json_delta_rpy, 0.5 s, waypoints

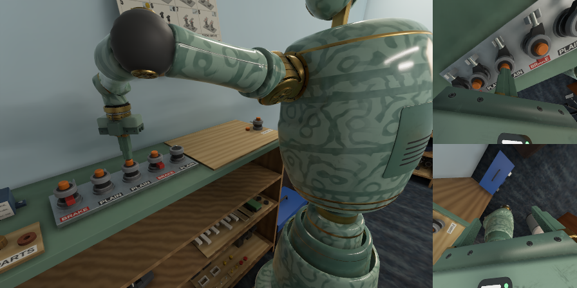R 409 -377 177, 0 0 -100, -38 -93 0, 110. L 323 587 97, -1 0 -100, -51 -86 0, 0. Base. Camera -303 611 371, 81 -43 -40, -47 -88 -2

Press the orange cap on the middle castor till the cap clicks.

{"right": {"position": {"x": 0.1, "y": -0.1, "z": -0.1}}, "left": {"position": {"x": -0.3, "y": -0.1, "z": -12.7}}}
